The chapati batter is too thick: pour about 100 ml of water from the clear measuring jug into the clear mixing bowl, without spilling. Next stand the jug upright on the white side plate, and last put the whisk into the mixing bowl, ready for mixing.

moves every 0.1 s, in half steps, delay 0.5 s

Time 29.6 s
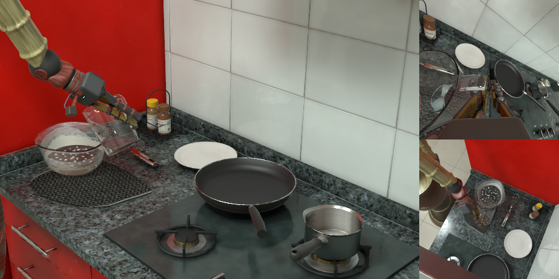C525 R452676666573565524562453437008e354547607

R579528539517492521500e570578516
R582526546518492518500
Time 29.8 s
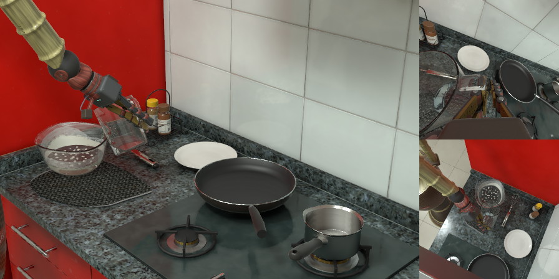C525 R459680668567568529566462436008e358553607

R589528552518492516500
R593528552515492515500
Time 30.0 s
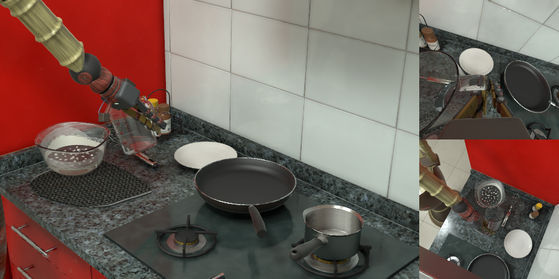C525 R468684673560571536571473435008e361563605

R589526547512492514500
R587520546511492511500e596564533
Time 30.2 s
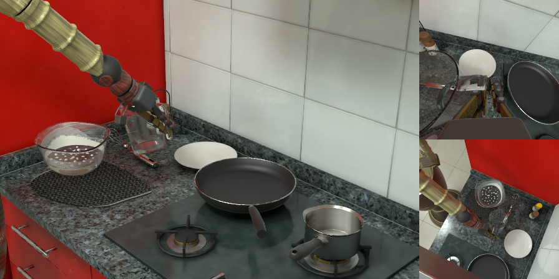C525 R475688676554574540574481435008e367571606

R584520545510492509500e599566534
R581524542507492506500
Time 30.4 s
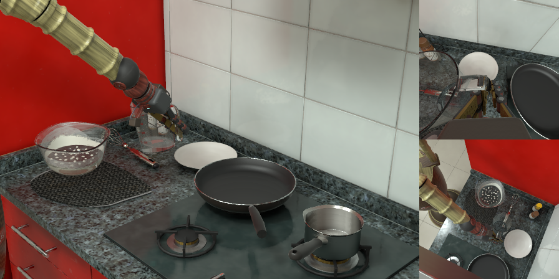C525 R487692682547575547577491437008e377575610

R580520540506494504500
R562520530503496503500
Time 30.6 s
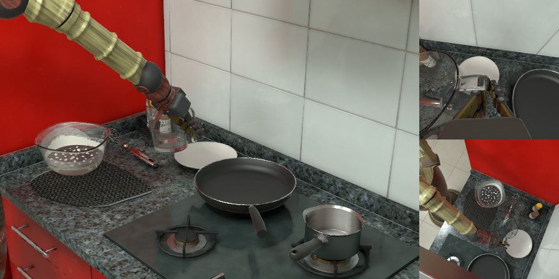C525 R497695687542576551579497439008e388581613

R542512522503496501500
R520500511503498501500
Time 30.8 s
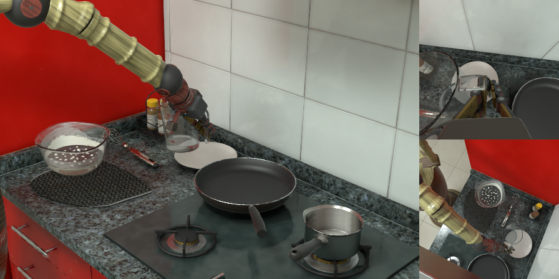C525 R504698691539576553581500441008e397587616

hold
hold
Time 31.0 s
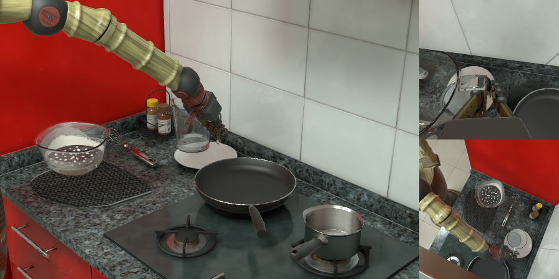C525 R513700695536575555582503443008e405593619

hold
hold
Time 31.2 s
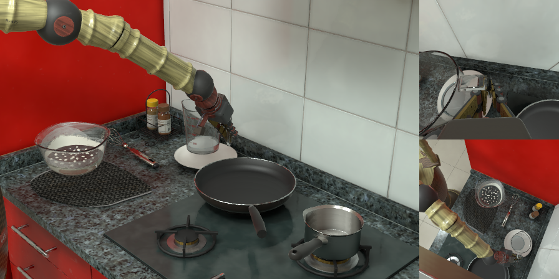C525 R518703698535575556583503444008e409597621

hold
hold
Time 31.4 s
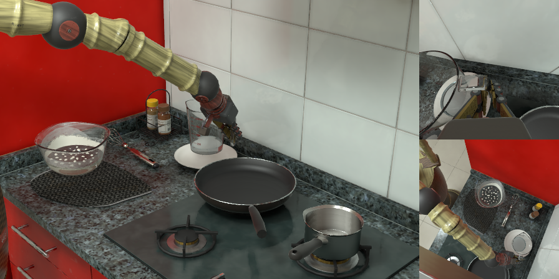C525 R519702698534575556583504444008e410598621

hold
hold
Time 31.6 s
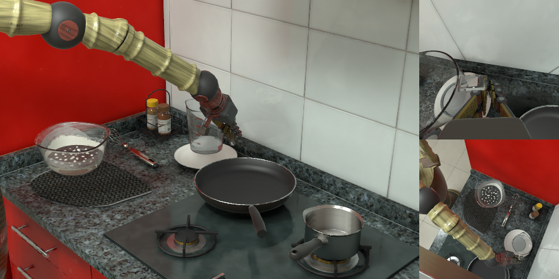C525 R519702698535575556583504444008e410598621

R495492498
R493492499
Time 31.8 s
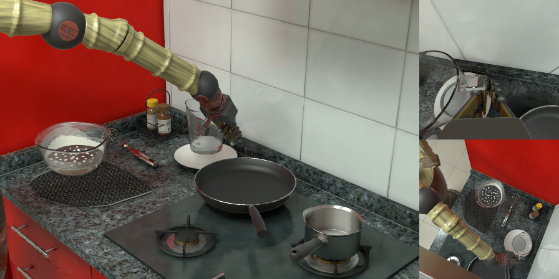C525 R519703698535575556583504444008e411598621

R491490499
hold
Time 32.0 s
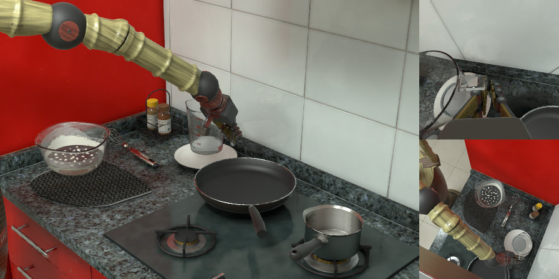C525 R519703698535575556583504444008e410598621

Re519486509
hold
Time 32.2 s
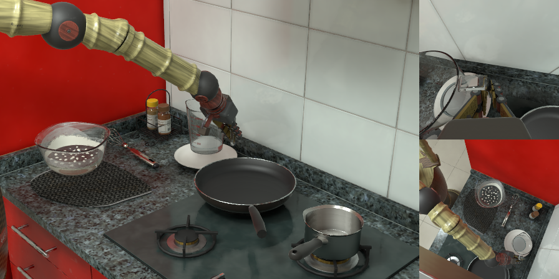C525 R519702698535575556583504444008e410598621

hold
hold
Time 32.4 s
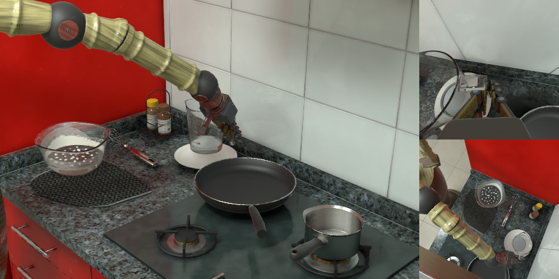C525 R518702699535575556583504444008e410598621

Re519488509
hold
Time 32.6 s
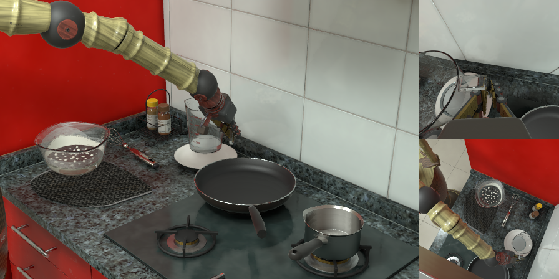C525 R518702699535575556583504444008e410597622

hold
Re519490509
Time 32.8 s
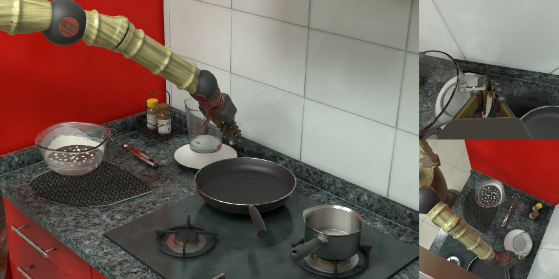C525 R518702699535575556583504444008e411596622

hold
R497502497
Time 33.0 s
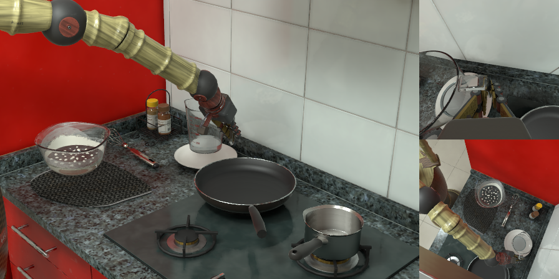C525 R518702699535575556583504444008e411595622

R497518497503498501500
R497532497502496499500
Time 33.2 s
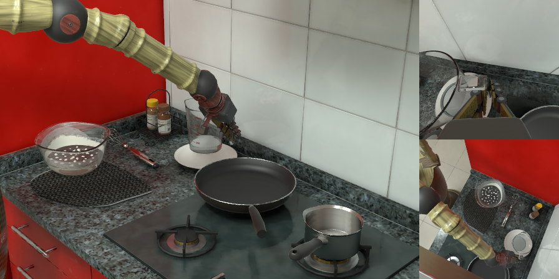C525 R518702699535575556583504444008e411595622

R497534497
R497528497
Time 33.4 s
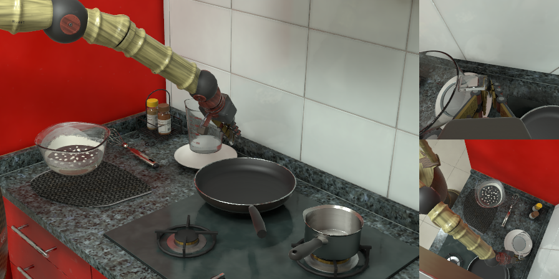C525 R518702699535575556583504444008e411595622

R494520496
R494514496
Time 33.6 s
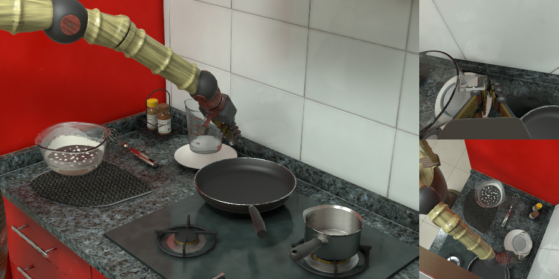C525 R518705699534575557583504445008e412597622

hold
hold
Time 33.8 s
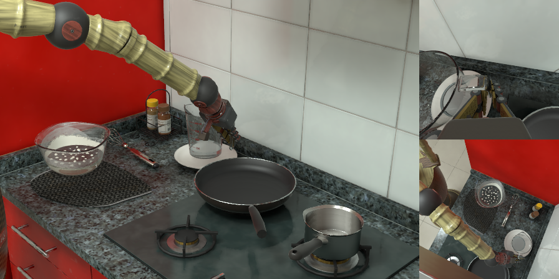C525 R518708699534575557584503446008e412600622

R497496497500500500500
hold
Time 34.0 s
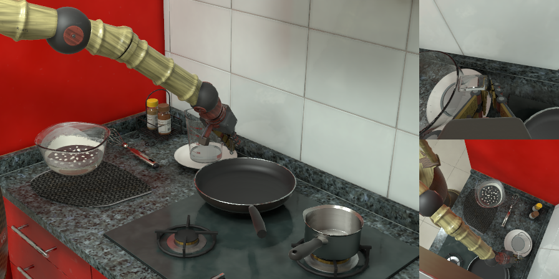C525 R518712699534575557584503446008e413602622

R495496498500500500518
hold
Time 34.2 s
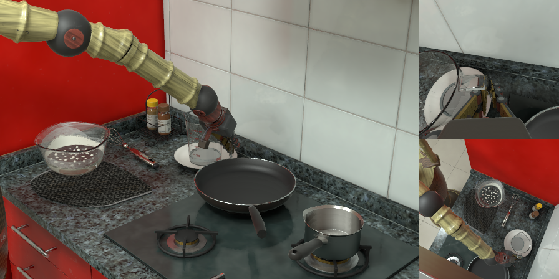C525 R518712699534575557584503446008e413603622

hold
R497496497
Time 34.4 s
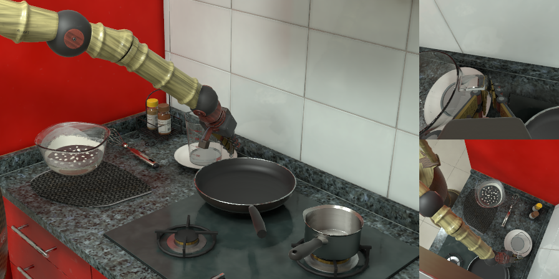C525 R518712699534575557584503446008e413603622

hold
hold
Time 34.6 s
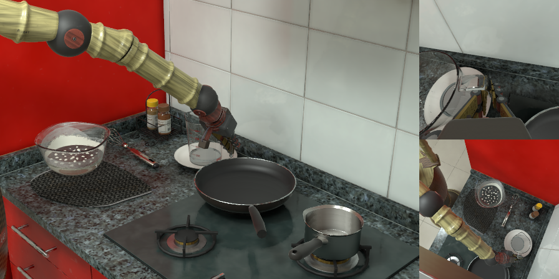C525 R518712699534575557584503446008e413603623

hold
hold
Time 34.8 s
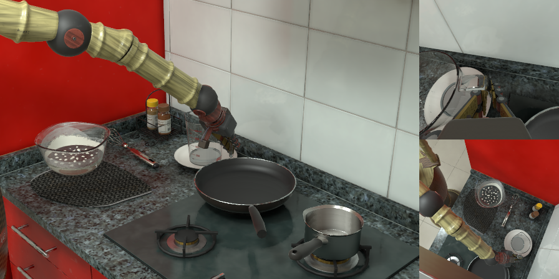C525 R518712699534575557584503445011e413603623

hold
hold
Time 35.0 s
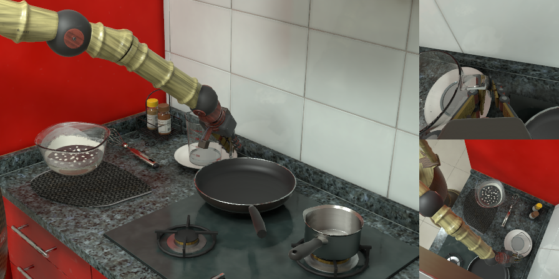C525 R518712699534575557584503446025e413603623

hold
hold
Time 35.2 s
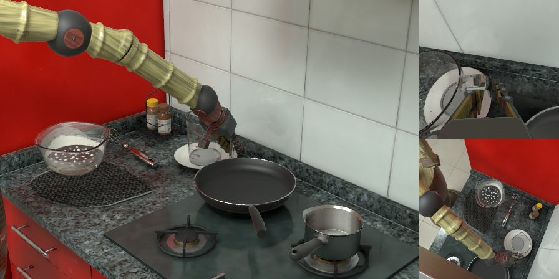C525 R518712699534575557584503446027e413603623

R499498498
R501498497
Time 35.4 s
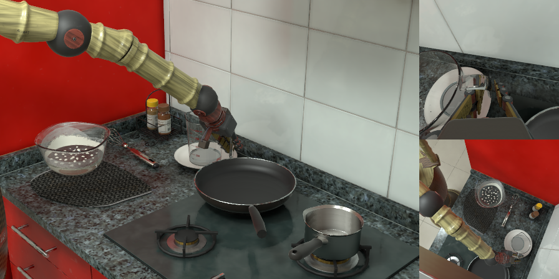C525 R518712698534575557584503446027e413603623

hold
hold
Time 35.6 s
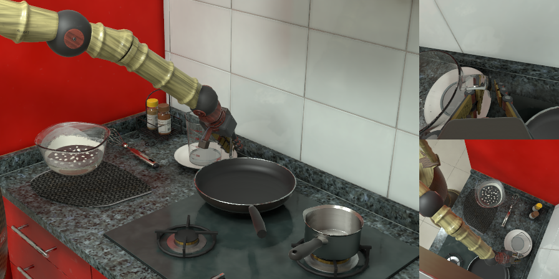C525 R518712698534575557584503446027e413603623

R497494497
hold
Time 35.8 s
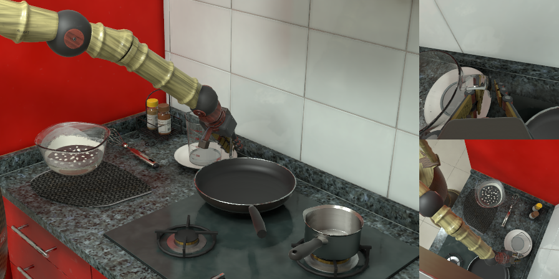C525 R518712699534575557584503446027e413603623

R494488492
R488474481
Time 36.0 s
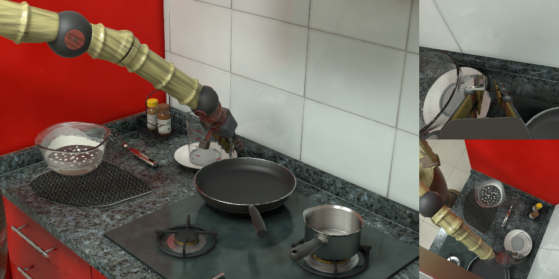C525 R519713698534575557584503446027e413604623

R481454469499500498500
R474434459499498498500
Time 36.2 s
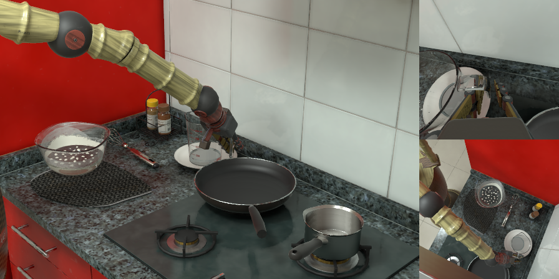C525 R519713698534575557584503446027e413604623

R461430447497490499500
R444436439495478498500
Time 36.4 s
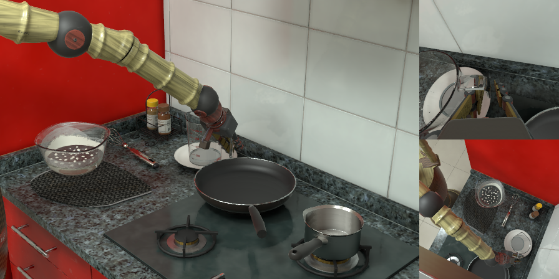C525 R519712698534575557584503446027e413603622

R426454438493466499500
R412474439492454501500
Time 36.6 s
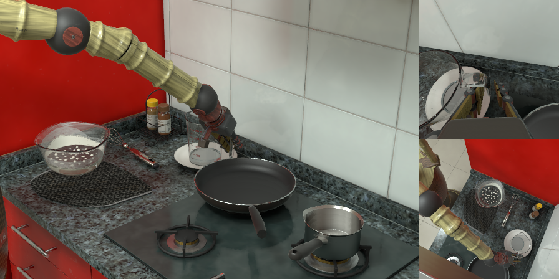C525 R516707694535575557584502446027e411599620

R402488448490446502509
R402494458490442502500
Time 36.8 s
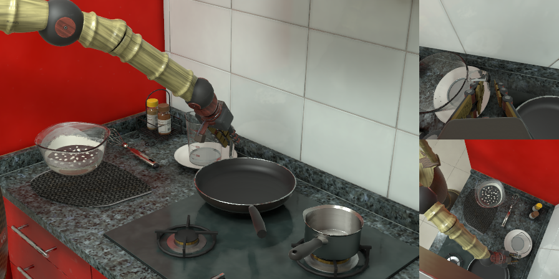C525 R513702690534575557585502448027e408592617

R407494474490442502516
R411500489488442503500
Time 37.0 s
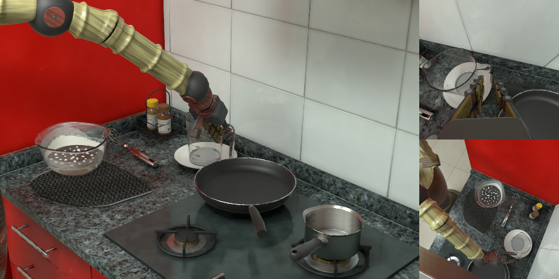C525 R506696684528576559590499457027e404586612

R417506513490442502520
R419516534489442500500
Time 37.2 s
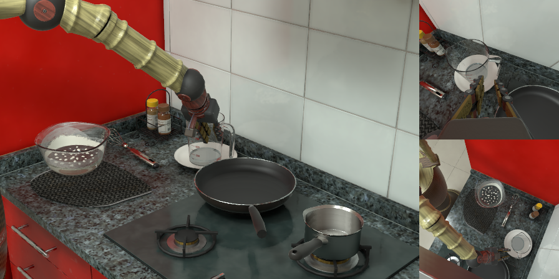C525 R494695678514578560598498479027e401583609

R422526552488442498500
R424532567490444498500
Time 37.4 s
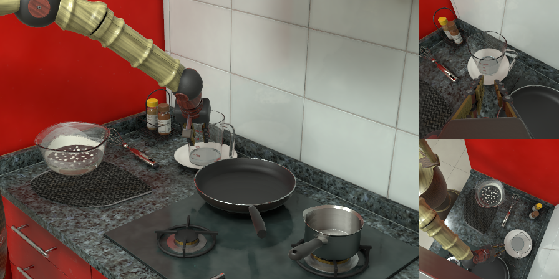C525 R485695676502580559600498499034e400581607

R428538571493450499500
R436536570495456498500
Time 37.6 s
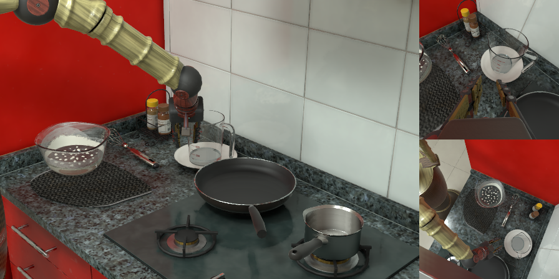C525 R477696678490583556598499520050e400581609

R448530557497466497500
R461520540498476496500
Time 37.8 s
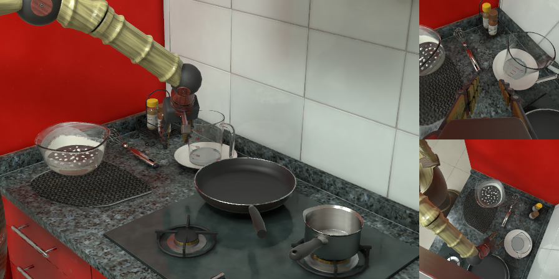C525 R471699682482584551594499535050e401583614

R476510521499486498500
R490500506
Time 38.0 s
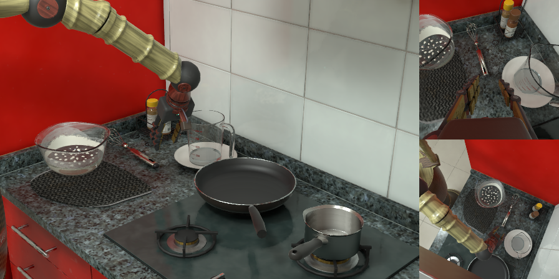C525 R464703690474586544586500551050e402586621

hold
R497496499
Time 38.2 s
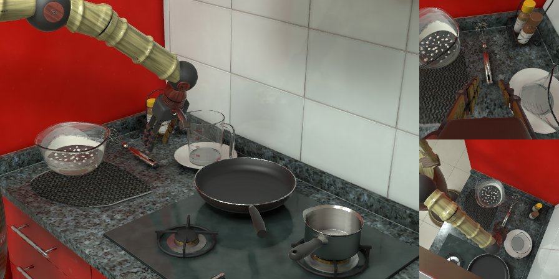C525 R457708698469587537577500564050e402590626

hold
hold
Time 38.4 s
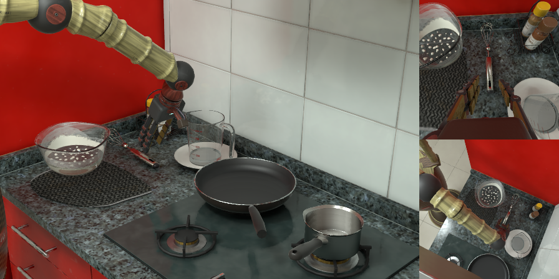C525 R456709700468588536574500567050e402591629

hold
R499496498
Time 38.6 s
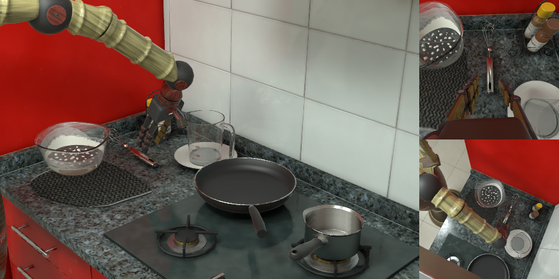C525 R456709700467588536574500567050e402591629

R499496498
hold
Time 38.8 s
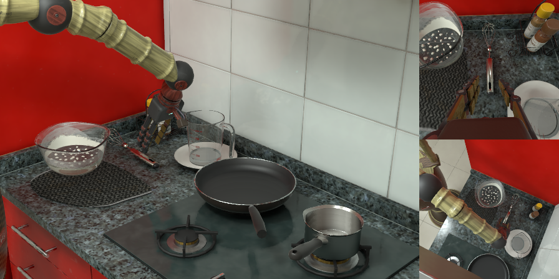C525 R456709700467587536574500567050e402591629

hold
R492510506500500500497
